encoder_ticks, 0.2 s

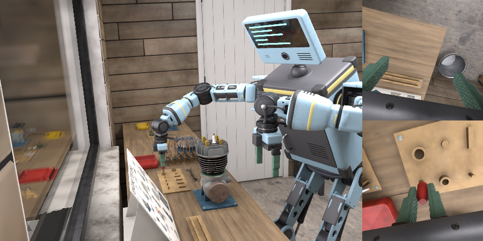R joints 120 62 -123 71 102 -63 25, 519 -543 54, 0 0 -100, 34 94 0, 18. L joints 121 43 -83 102 95 -98 40, 507 207 263, 0 -1 -100, 34 94 -1, 110. Torso joints 402. Base. Camera 1253 959 672, -49 -84 -23, -86 51 -6
3418,2758,650,2851,3211,1335,2331,18,3422,2536,1100,3209,3128,935,2503,110,402,0,0,2048

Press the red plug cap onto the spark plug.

3482,2780,662,2941,3174,1274,2406,0,3421,2536,1100,3208,3128,935,2502,110,402,0,0,2048
